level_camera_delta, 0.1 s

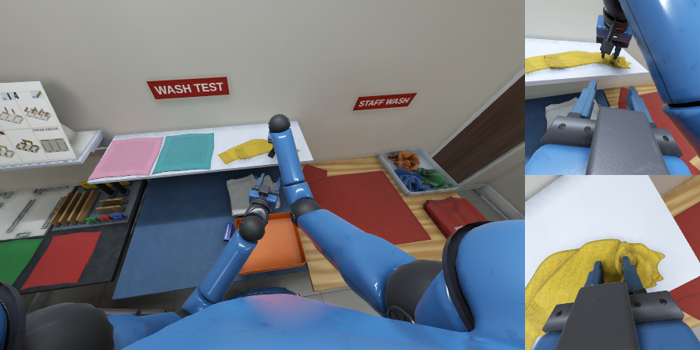R 84 574 633, 11 86 49, 97 0 -22, 36. L 32 545 404, 28 18 94, 96 0 -29, 56. Base. Head -6 52. Camera 1761, 0 79 62, 100 0 0

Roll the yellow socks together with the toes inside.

R496501501500500500508 L500500500 B500500500 E500500
